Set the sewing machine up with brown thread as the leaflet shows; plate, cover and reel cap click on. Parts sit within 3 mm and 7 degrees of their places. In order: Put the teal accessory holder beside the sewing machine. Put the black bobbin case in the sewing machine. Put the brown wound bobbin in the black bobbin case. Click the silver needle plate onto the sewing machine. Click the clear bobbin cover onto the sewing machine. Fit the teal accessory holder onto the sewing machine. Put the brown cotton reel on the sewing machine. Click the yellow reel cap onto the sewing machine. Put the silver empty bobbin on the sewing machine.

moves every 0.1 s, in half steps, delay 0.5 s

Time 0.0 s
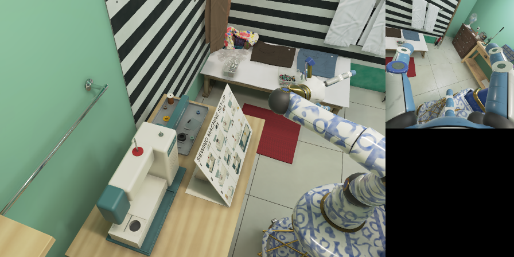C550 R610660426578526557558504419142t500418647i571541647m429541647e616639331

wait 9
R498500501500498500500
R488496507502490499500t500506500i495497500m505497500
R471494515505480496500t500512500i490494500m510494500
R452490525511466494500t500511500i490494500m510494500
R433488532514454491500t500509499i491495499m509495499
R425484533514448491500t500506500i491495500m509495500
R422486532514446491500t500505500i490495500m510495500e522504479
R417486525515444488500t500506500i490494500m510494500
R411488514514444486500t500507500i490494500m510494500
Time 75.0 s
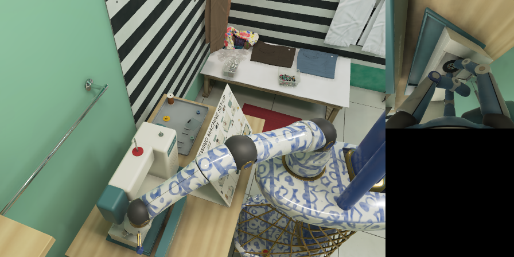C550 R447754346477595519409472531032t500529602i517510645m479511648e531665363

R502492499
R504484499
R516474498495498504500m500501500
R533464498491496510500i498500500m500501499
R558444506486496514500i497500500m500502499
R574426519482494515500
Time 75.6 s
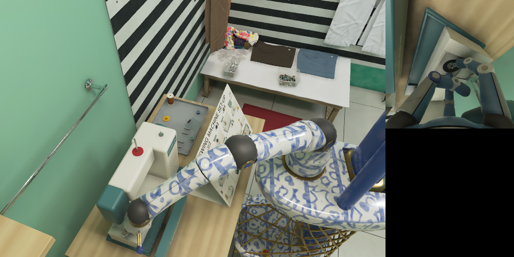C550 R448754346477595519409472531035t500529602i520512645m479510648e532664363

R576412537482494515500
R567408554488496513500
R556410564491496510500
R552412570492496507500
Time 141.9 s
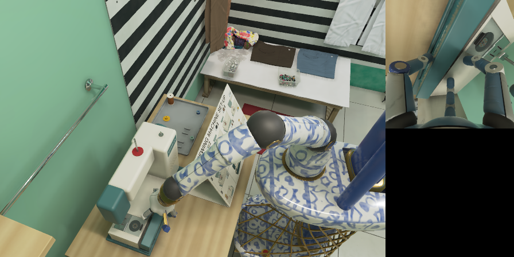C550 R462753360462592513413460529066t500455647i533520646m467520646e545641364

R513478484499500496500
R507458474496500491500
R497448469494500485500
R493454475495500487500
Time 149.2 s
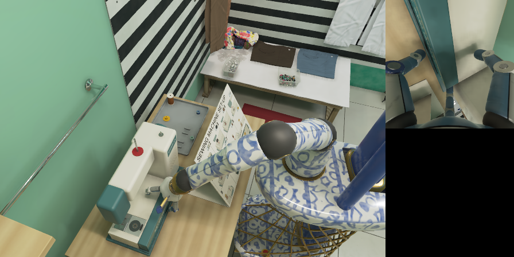C550 R470756376460588524457459580104t500440647i552530646m448530646e550641356

hold
R501498502m502498501
R501498504m503498501
hold
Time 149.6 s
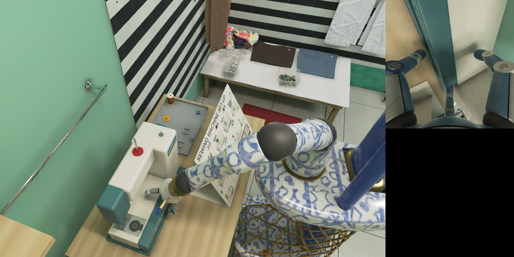C550 R469756375460588524457459580105t500440647i552530646m446531646e550642355

hold
hold
R504494500t500505500i495497500m500500499
R507486502t500511500i490494500m499500500
R512470498t500511500i489493500
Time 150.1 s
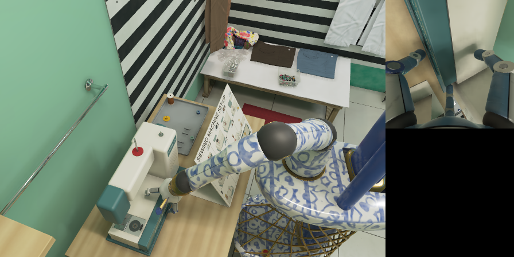C550 R470756376460588524457459581104t500440647i552530646m448530647e550642355

R512456493i489494500m499501500
R514450486t500504500i489494500
R513446482500498500500t500503500i490494500
R516424475500496500500t500508500i496497500
R521396471498496501500t500512500i496497500
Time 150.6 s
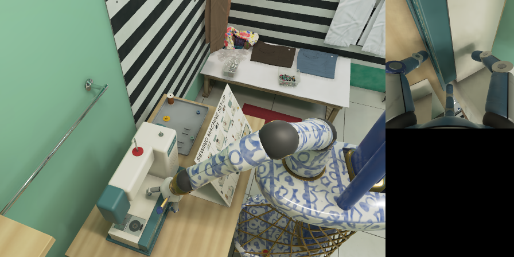C550 R471753376460588524457459580092t500449647i544525646m447530647e552639356

R523382476493494505500t500503499i495497499m507496500
R521376488488494507500t500512497i480489494m523487499
R519378506485492506500t500503500i499500500m503498500
R519384527484492504500m501499500
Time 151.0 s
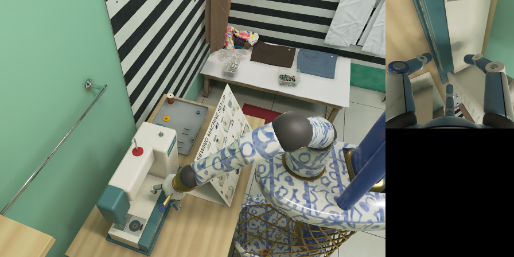C550 R474740372459588523456459580080t500455647i533519646m447531647e561631357

R523400560488490502500m501500500
R528422590493492498500m509495500
R530448608498492494500m510494500
R530464617503494490500m510494500
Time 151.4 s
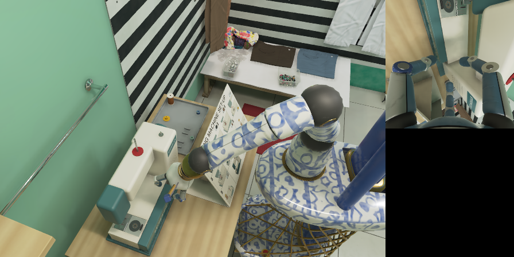C550 R479715369454588514454463581053t500467645i521512644m460523647e575617369

R528476620505494490500t500512497i486492496m513492497
R527486622507494489500t500500501i501500500m501499499
R524494626507496491500t500497501m500500501
R520500625509496490500t500494501i507504502m498501501
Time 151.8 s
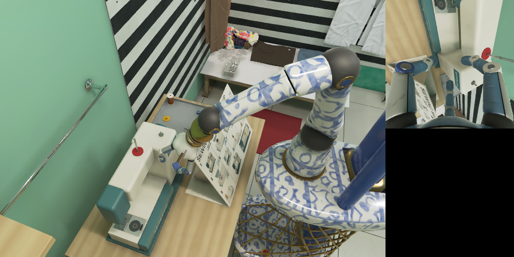C550 R484698385454588506449468580059t500465646i530517646m463521647e586608388

R515506625510496492500
R511514624511494494500
R506520624511494496500
R501526621512496498500
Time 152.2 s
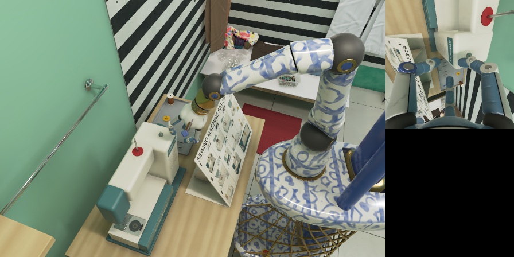C550 R490694411459591508443468576050t500467647i527516646m470517646e590607396

R494532620513496499500
R490540619513496501500
R485546617514496503500
R483550613514496503500
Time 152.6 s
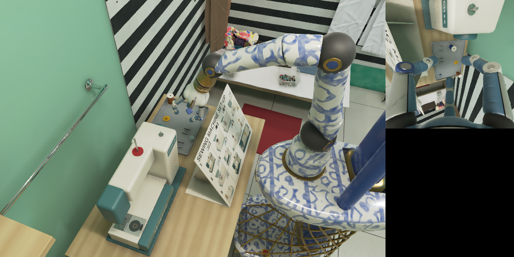C550 R493697438463592513439466571054t500465646i530517647m470517646e583609397

R481556612515496505500
R475558610515494505500
R474562606515494505500
R473564602513496506500e450556570
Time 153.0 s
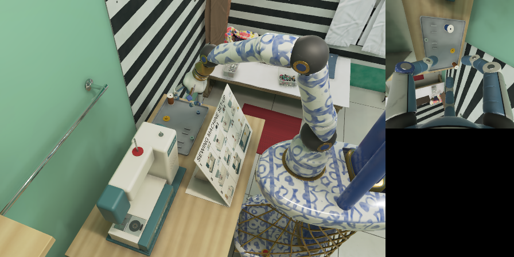C550 R491705463463591520437460566054t500465646i530517647m470517646e569614402

R470570601512496504500
R467576598510494503500
R462584587506494500500
R462588574501494497500
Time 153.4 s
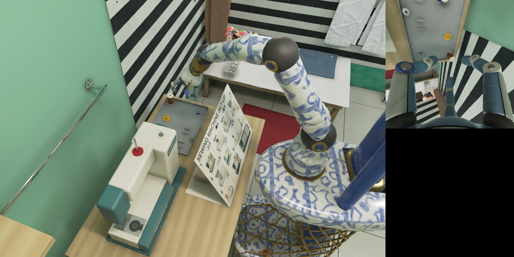C550 R486717487461588527435453559054t500465646i530517647m470517646e556623416

R458592559499496496500
R461586545496496495500
R471564526496496495500
R482540515
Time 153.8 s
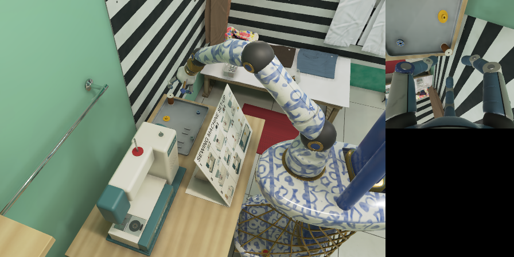C550 R480733508460586531433449554054t500465646i530517647m470517646e546638432

R489518504
R494506500
hold
R500498500500500500500
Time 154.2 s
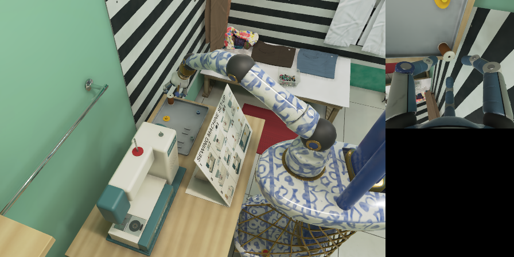C550 R473750518463589527429455554054t500465646i530517647m470517646e539659443

R500498500
hold
Rt500509500i501501500m499501500
Rt500513502
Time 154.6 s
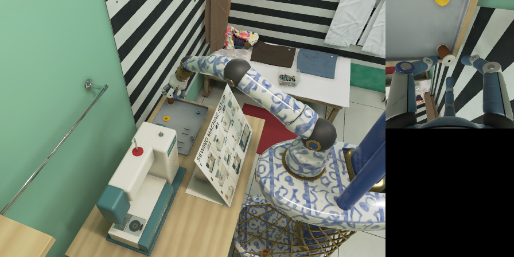C550 R472753519463589527429454554054t500465646i530517647m470517646e538662444

Rt500523494
Rt500530484
Rt500530479
Rt500524482
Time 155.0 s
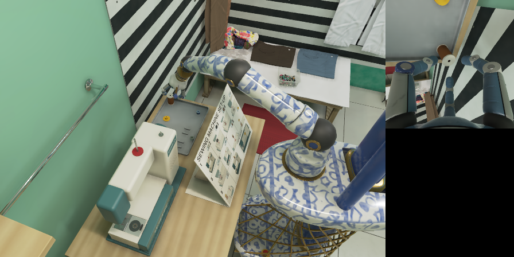C550 R472753519463589527429454554053t500467646i530517647m470517646e538662444

Rt500518485
Rt500516486
Rt500514480
hold
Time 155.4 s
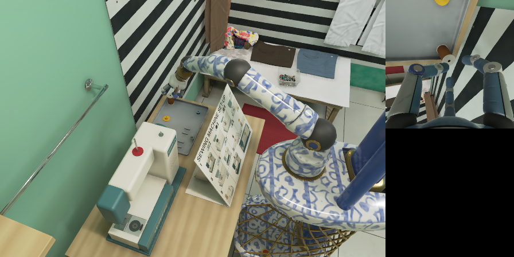C550 R471753519463589527429454554032t500501633i531518647m469518646e538662444

hold
R499508498t500500499
R499516498502500499500t500499499
R500528500
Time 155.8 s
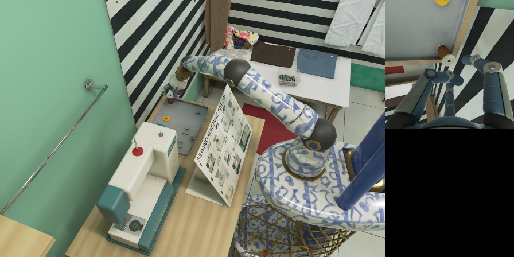C550 R471753519463589527429454554048t500523612i531518647m469518646e538662444

R502536499
R502538499t500500498
R501534497t500500498
R500524500t500500497
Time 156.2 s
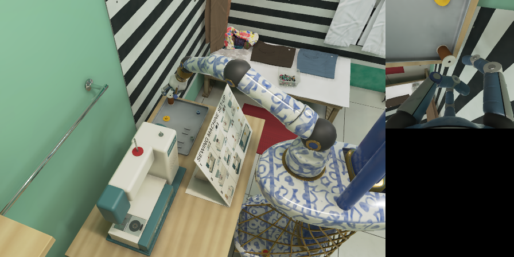C550 R471754519463589527429454553050t500527604i531518647m469518646e538663444

R500516500t500500497
R500508500
hold
Rt500501501
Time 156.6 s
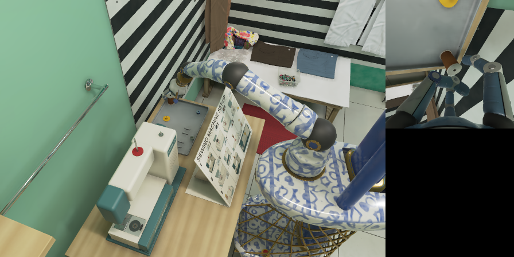C550 R471762519463589528429454553050t500527601i531518647m469518646e537667445

Rt500501502
Rt500501502i495497500m504497500
Rt500501502i497498501m503498501
Rt500500502i497498501m503498501
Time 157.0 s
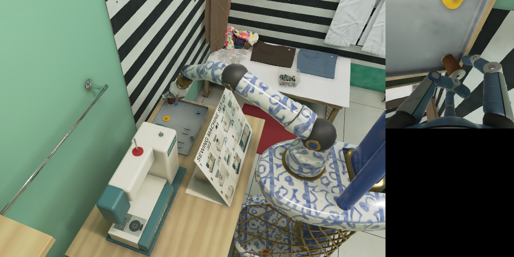C550 R471764519463589528429454553050t500527599i531518647m469518646e537668446

Ri496497501m504498501
Rt500500501i495497500m504498501
Ri495497499m505497500
Ri494497499m506497499
Ri494497499m506497499
Ri495497500m506497499
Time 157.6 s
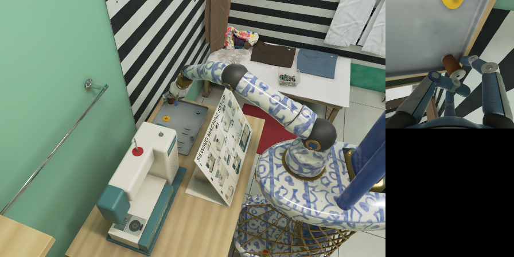C550 R471764519463589528429454553046t500528602i528516647m472516647e537668446

Ri495497499m506497499
Ri494497499m507497498
Ri492497498m508497498
R500500500499500498500i491498497m509497497
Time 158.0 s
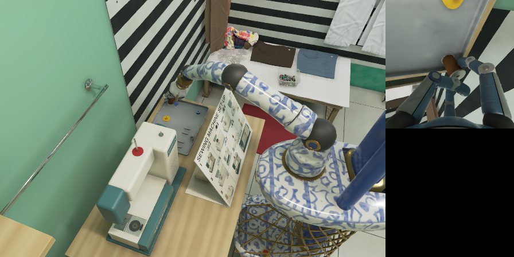C550 R471764519463589528429454553038t500528603i522513647m477513647e537668446

Ri490498497
Ri490499497m510499497
hold
R502496499
R502488499
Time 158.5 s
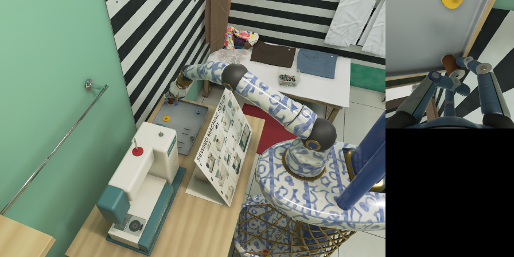C550 R471764519463589528429454553036t500528603i521511648m478512648e537668445

R502476499
R505462496
R509434490
R513408482e509430467
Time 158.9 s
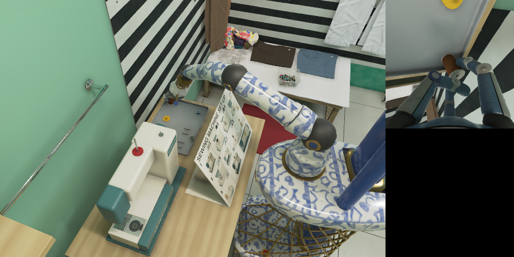C550 R472764519464589527429455553035t500529603i521511648m478512648e537668445

R513392472
R513388461499498498500
R511390451499496498500
R509396439497494499500
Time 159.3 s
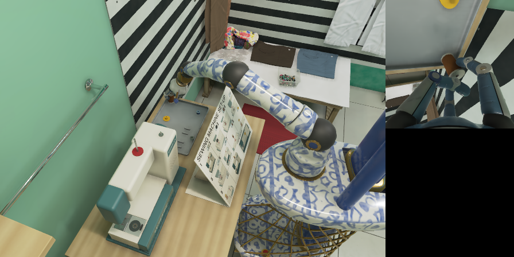C550 R473756518464589528429455553035t500528603i521511648m478512648e538661443

R506400431497492499500
R506404427499490498500
R505406423499490498500
R504408421499490498500
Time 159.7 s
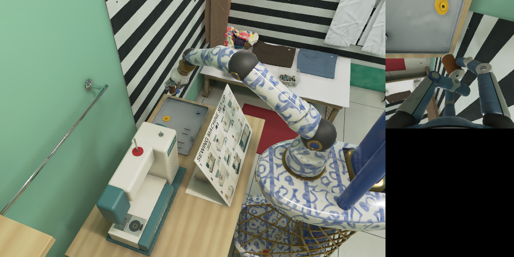C550 R475733510463589527428454552035t500529603i521511648m478512648e542644433

R503410418499490498500
R501412414499490498500
R498416411497488499500
R496418410497486499500
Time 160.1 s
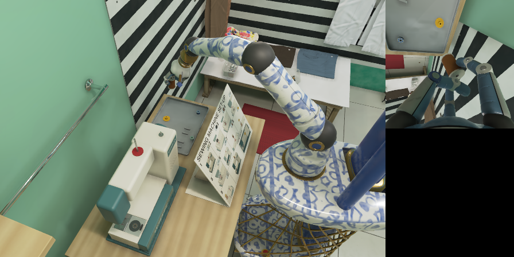C550 R477713495462589525425454547035t500529603i521511648m478512648e550629421

R493424409499486498500
R489428404499486498500e537478458
R485436399499486498500
R479444395499484498500
